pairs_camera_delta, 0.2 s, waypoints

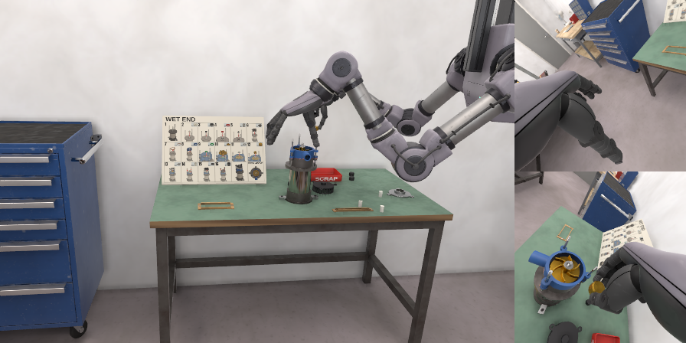R 254 -197 1764, -4 95 30, -100 -6 6, 18, tips 15 29 124, 22 62 126, 5 61 125, -12 43 56, -28 40 51. L 96 -81 1066, -4 95 30, 98 10 -17, 96, tips 15 12 123, 26 -105 124, 5 -106 125, -16 -106 122, -40 -102 103. Base. Camera 653, 4 -95 -30

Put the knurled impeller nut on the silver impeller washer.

R: position x=-37 y=+8 z=-40 rotation rx=+0.3 ry=-8.1 rz=-2.6 grip=-15 thumb thumb_x=+4 thumb_y=+28 thumb_z=-10 index index_x=-1 index_y=-16 index_z=-5 middle middle_x=+0 middle_y=-12 middle_z=-5 ring ring_x=+0 ring_y=+0 ring_z=+0 little little_x=+0 little_y=-1 little_z=+1 | L: position x=+0 y=+0 z=+0 rotation rx=+0.1 ry=+0.0 rz=+0.0 thumb thumb_x=+0 thumb_y=+0 thumb_z=+0 index index_x=+0 index_y=+0 index_z=+0 middle middle_x=+0 middle_y=+0 middle_z=+0 | base forward=+0 left=+0 turn_left=+0.0
